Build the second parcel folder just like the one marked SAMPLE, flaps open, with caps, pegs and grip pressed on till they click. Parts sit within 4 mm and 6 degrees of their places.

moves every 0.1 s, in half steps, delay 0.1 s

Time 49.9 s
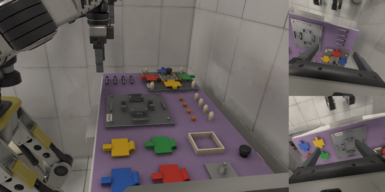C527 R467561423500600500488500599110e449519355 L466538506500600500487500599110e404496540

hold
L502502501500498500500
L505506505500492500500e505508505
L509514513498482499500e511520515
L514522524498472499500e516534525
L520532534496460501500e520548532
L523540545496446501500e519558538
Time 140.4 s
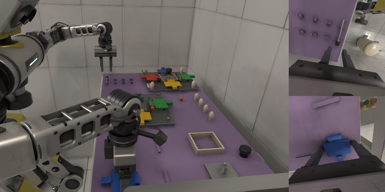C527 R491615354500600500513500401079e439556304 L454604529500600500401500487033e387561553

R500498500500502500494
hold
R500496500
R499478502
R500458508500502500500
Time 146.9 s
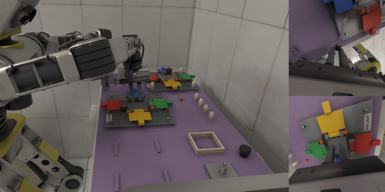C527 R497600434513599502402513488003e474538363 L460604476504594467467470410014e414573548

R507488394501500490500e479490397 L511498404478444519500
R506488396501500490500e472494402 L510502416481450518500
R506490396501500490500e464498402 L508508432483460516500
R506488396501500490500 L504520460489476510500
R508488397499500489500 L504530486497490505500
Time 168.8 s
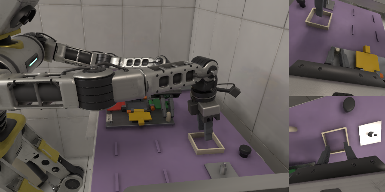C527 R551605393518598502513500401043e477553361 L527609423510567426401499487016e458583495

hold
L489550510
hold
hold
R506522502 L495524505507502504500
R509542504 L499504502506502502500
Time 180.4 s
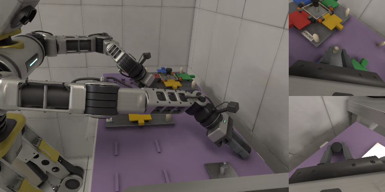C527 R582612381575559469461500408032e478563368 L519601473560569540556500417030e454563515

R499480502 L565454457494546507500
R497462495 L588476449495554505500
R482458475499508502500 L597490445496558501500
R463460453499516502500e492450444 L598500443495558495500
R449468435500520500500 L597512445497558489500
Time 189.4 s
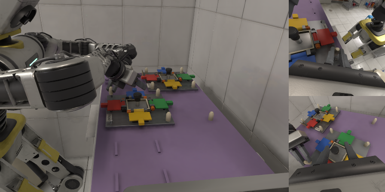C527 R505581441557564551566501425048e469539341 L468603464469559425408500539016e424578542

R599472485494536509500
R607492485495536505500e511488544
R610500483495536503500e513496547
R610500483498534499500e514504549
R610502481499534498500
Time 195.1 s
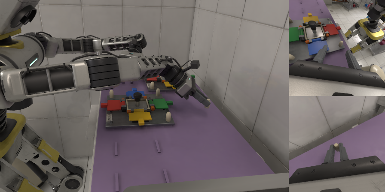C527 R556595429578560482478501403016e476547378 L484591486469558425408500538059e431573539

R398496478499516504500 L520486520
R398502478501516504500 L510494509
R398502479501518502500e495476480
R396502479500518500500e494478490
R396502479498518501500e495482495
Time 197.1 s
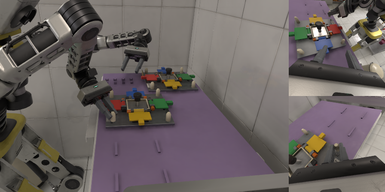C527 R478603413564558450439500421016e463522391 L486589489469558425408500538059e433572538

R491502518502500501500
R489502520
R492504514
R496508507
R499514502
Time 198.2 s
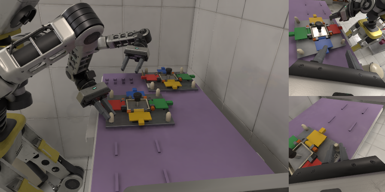C527 R475607417564558450439500421016e463526396 L486589489469558425408500538059e433572538

R496518499499498504500
R494520498
R493522496500500506500
R491522496
R491516496500500508500 L500500500
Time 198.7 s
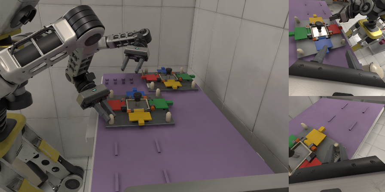C527 R475609417565557451440500420016e463527398 L486589489469558425408500538059e433572538

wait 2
R496508499503502505500
R500502500503502503500
R500500500
R500500500501500502515
hold
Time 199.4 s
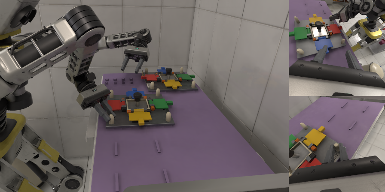C527 R475609417564559451439500421016e463527397 L486589489469558425408500538059e433572538

R500500500500500500500
hold
R499496502
R490480508
R479460509
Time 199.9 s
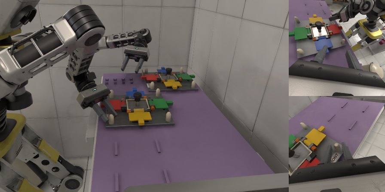C527 R474605418564559451439500421031e463526397 L486589489469558425408500538059e433572538

R478442488
R485430461500500500529e478438451
R491434438e464422439
R492446430e460428434
R493464440e473456443
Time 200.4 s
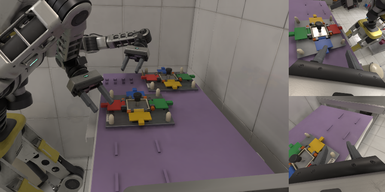C527 R470590406564559451439501420060e456509383 L486589489469558425408500538059e433571538

R496480462e488480460
R498490483
hold
hold
hold
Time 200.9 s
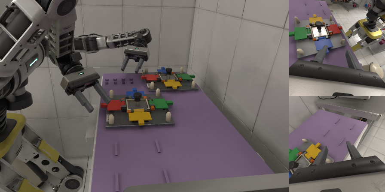C527 R470587401564559451439500421060e454507378 L486589489469558425408500538059e433572538

hold
hold
hold
hold
hold
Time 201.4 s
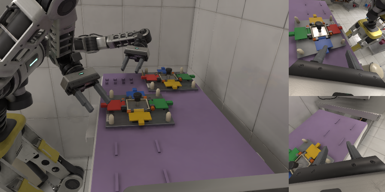C527 R470587401564559451439500421060e454507378 L486589489469558425408500538059e433572538

hold
hold
hold
hold
hold
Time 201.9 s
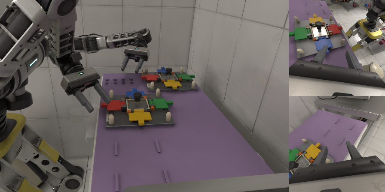C527 R470587401564559451439500421060e454507378 L486589489469558425408500538059e433572538

done
